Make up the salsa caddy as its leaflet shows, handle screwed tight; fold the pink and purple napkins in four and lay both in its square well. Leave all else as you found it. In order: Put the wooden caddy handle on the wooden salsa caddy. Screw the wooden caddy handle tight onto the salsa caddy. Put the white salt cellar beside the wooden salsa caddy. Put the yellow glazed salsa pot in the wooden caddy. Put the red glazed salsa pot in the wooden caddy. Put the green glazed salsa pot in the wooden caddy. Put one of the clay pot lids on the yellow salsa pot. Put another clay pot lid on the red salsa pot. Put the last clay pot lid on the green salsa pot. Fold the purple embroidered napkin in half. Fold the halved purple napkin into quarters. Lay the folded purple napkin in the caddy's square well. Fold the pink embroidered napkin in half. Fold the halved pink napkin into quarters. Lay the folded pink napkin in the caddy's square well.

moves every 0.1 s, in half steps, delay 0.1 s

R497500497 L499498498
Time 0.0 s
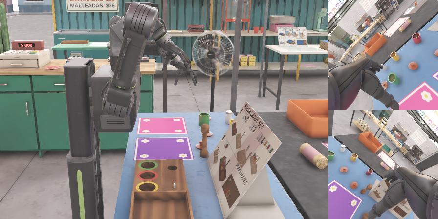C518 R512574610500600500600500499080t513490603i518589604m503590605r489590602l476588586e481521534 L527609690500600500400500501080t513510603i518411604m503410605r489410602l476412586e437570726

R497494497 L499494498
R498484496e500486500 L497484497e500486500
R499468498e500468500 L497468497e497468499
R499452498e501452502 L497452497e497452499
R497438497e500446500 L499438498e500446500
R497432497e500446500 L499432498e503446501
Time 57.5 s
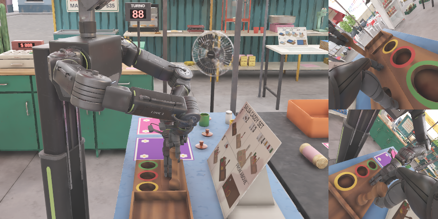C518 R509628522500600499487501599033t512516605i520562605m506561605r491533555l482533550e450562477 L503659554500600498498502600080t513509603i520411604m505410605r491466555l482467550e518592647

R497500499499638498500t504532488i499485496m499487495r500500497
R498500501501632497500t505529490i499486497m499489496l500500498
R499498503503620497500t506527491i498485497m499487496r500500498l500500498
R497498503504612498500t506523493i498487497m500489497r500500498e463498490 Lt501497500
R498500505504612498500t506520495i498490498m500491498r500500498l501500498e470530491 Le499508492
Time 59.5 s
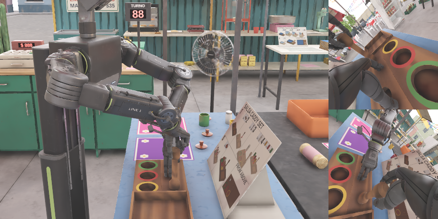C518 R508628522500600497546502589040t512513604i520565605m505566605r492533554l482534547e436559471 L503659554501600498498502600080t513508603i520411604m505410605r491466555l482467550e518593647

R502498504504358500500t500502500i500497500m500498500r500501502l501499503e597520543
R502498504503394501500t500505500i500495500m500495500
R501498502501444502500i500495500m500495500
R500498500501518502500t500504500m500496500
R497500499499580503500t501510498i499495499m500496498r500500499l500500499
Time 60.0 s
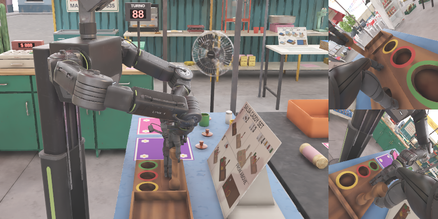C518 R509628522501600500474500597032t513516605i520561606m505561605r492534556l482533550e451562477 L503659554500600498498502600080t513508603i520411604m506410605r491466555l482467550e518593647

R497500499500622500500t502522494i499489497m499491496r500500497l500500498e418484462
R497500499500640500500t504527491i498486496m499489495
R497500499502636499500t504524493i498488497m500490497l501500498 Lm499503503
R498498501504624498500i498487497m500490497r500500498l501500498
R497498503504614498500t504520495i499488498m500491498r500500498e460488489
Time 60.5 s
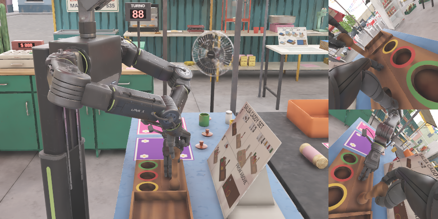C518 R508628522499600498555502584028t511519604i520561605m505559604r492534553l483533548e437559472 L503659554501600497498503600080t513508603i520411604m505410605r491466555l482467550e518593647

R498500505504612498500t504517496i499490498m500492498r500500498l500500498e467520490 Le499504492
R498500505501614497500t504514497i499491498m500494499r500500498l500500498 Lm499503502
R499500503500624496500t506511498i499493499m500496499r500500498
R501498502500634496500t506508499i499495499m500497499l500500499
R503498503499610494500t502503500i500497500m500498500 Lm498503501
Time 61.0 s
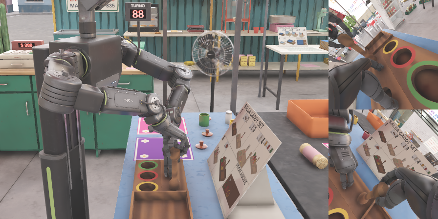C518 R508628522498600499599502517030t510518604i520561606m505560605r492534550l483533545e431561470 L503659554501600497498503600080t513508602i520411604m506410606r491466555l482467550e518593648

R503498503500568496500t498500500i500499500m500499500r500500501l500500501
R503498501499498498500t498499500i500501500m500500499
R500500500500432500500t499499500i500502500m500501500
R498500501500390500500t500499500i500503500m500502500e459470487
R497500499502378499500t500497500i500504500m500504500
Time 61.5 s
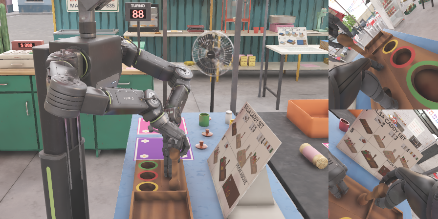C518 R508628523498600499600502501034t509515605i520562606m505562605r492534551l482533546e435565471 L503659554501600498498502600080t513508602i520411604m505410605r491466555l482467550e518592647

R501498497502380499500e497456499 Le497506493
R505496496503386497500m500502500 Lm499503502
R507496497503388497500t501499500r500500501e527490508
R506496499503382497500t502500500m500499500r500500502l500500501e544510511
R504496500504370498500t502500500m500499500r500501503l500500502
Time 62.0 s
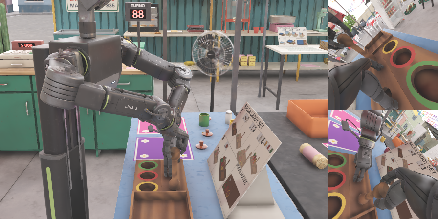C518 R508628522499600498566502575040t510513605i520565606m505566605r492534551l482533546e433558471 L503659554501600498498502600080t513508602i520411604m505410605r491466555l482467550e518592647

R502498504504360500500t502500500l500500503 Lt502499500
R502498504504356500500t502501500i500498500r500500503l500500503e599520542
R502498504503382501500t501505500i500494500m501495500
R502498504503426501500
R501498502501496502500t500505500m500495500 Lt502498501
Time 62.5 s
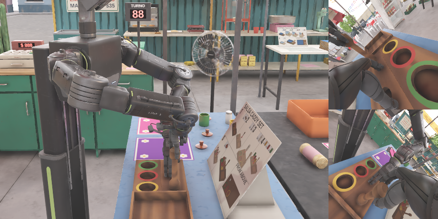C518 R508628522501600500480500598034t512515605i520562606m505562605r492534555l482533550e448562476 L503659554501600497498503600080t513508602i520411604m505410605r491466555l482467550e518593647

R497500499498564501500t501507499i499496499m500498499
R498500496498612501500t501519495i499491497m499494497r499500498l500501498e422484462
R498500496500636500500t503527492i498486496m499490496l501500498
R499500498500638500500t504522493i499488497m500491497r500500497l501500498
R498500501501630497500t505521494i498486497m500490497l501500498
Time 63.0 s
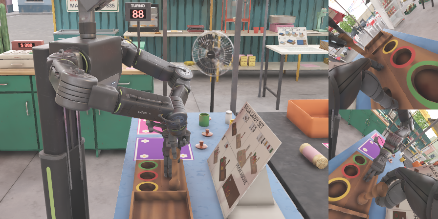C518 R508628522499600498532502595028t511519604i520560605m505559604r491534554l482533548e441561473 L503659554501600498498502600080t513508603i520411604m505410605r491466555l482467550e518593647

R497498503503620497500t504518495i498487497m500491498r500500498e452482486
R496500506503614497500t504516496i498489498m500492498r500500498l500500498e463516490 Le497504493
R498500505503614497500t503515497i499490498m500494499r500500498l500500498
R500500504501622497500t505513498i499491499m500495499r500500498 Lm499503503
R502498504500634496500t506511498i499492499m500496499r500500498l500501498
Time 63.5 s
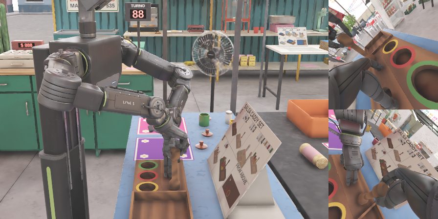C518 R508628522498600499593502538029t509518604i520560605m505560605r492534551l482533545e431559470 L503659554501600498498502600080t513508603i520411604m505410605r491466555l482467550e518592647

R502498504500618496500t503505499i500496499m500498499r500500499l500500499
R503498503499578494500t500500499i500500499m500499500r500500501l500500501
R502498504500512496500t500499500i500501500m500501500 Lm498503502
R501500502500442500500t500499500i500502500m500501500
R500500500501396502500t501499500i500502500m500502500 Lt502499500m498503501
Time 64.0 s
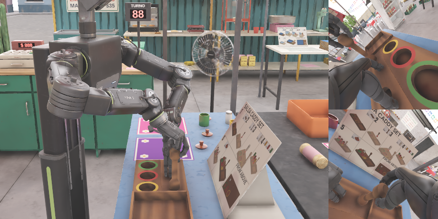C518 R508628522500600500599500484033t509516604i520562605m505561605r492533550l482533545e436565472 L503659554501600497498503600080t513508603i520411604m505410606r491466555l482467550e518593647

R499500498500380500500t501498500i500503500m500502500e470460491 Le499504492
R501498497501380497500t500497500i500503500m500503500
R503496497503384497500t500498500
R506496498503388497500
R506496498504384498500t501500500m501500500r500500502l500500501 Lm499503502
